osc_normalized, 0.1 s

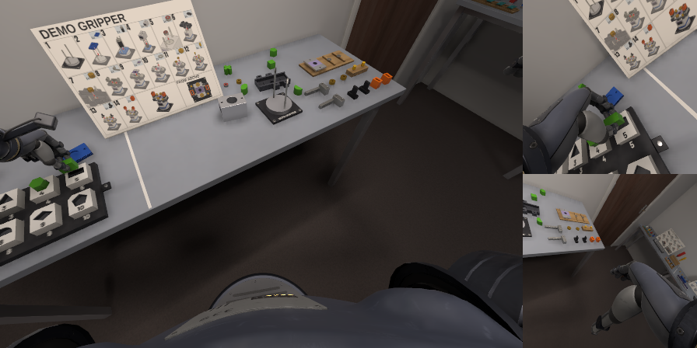R 340 -460 307, 0 0 -100, 87 -50 0, 96, tips 15 -12 123, 21 106 124, 4 106 125, -13 107 122, -28 104 102. L 507 438 75, 0 0 -100, -93 -38 0, 13, tips 15 -34 124, 24 -62 125, 7 -61 125, -10 -42 56, -22 -41 51. Base. Camera 119 -11 505, 54 -8 -84, -15 -99 0

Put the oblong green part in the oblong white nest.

[0.000, 0.000, 0.000, 0.000, 0.000, 0.000, -1.00, 0.000, 0.000, 0.000, 0.000, 0.000, 0.000, 0.000, 0.000, 0.000, 0.000, 0.000, 0.000, 0.000, 0.000, 0.000, 0.000, 0.001, -0.006, 0.000, 0.000, 0.000, 0.99, 0.000, 0.000, 0.000, 0.000, 0.000, 0.000, 0.000, 0.000, 0.000, 0.000, 0.000, 0.000, 0.000, 0.000, 0.000, 0.000, 0.000, 0.000]
